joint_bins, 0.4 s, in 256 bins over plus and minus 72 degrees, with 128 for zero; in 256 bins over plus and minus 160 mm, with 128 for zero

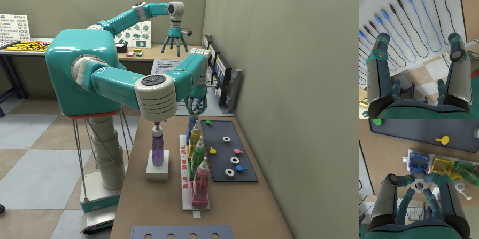R joints 70 81 -56 116 98 -93 -167, 405 -342 184, 0 0 -100, -78 -62 0, 26, tips 0 -19 122, 20 0 122, 0 20 122, -20 0 123. L joints 105 49 -74 91 -70 97 -25, 463 139 293, 0 0 -100, 0 -100 0, 126, tips 0 73 123, 73 0 123, 0 -73 123, -73 0 123. Torso joints 413. Base. Camera 118 -954 602, 28 77 -57, 95 -31 5

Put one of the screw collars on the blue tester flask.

126 128 127 128 126 130 128 22 128 128 128 128 128 128 128 128 128 128 128 128 128 128 128 128 128 128 128 255 128 128 128 128 128 128 128 128 128 128 128 128 128 128 128 128
